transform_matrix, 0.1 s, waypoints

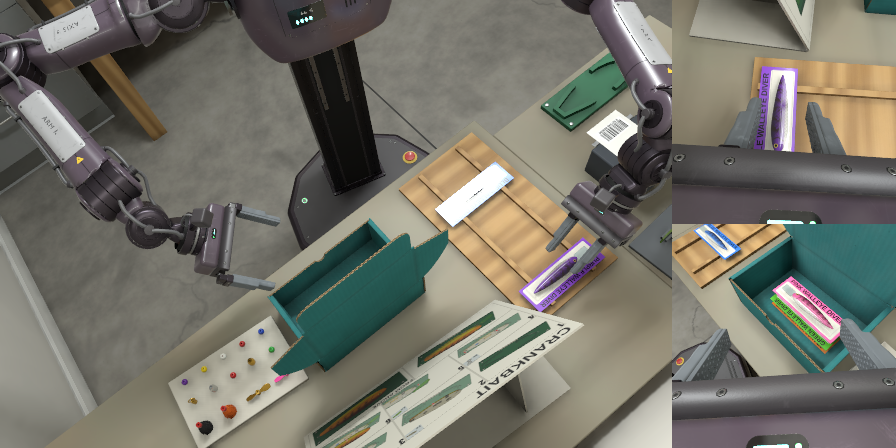R 450 -250 167, 29 73 -61, 93 -37 0, 110. L 629 217 83, 22 -64 -74, -96 -29 -3, 44. Base. Camera 924 -131 1067, -47 1 -88, 34 92 -17
right matrix: 0.227 0.928 0.295 0.450 0.571 -0.372 0.732 -0.250 0.789 0.002 -0.615 0.167; gripper: 0.110
left matrix: 0.196 -0.957 0.216 0.629 -0.715 -0.290 -0.637 0.217 0.671 -0.030 -0.741 0.083; gripper: 0.044
base: 0.000 0.000 0.000

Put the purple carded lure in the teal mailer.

right matrix: 0.229 0.931 0.283 0.449 0.567 -0.364 0.739 -0.251 0.791 -0.008 -0.611 0.167
left matrix: 0.197 -0.956 0.216 0.634 -0.727 -0.290 -0.622 0.222 0.658 -0.035 -0.752 0.082
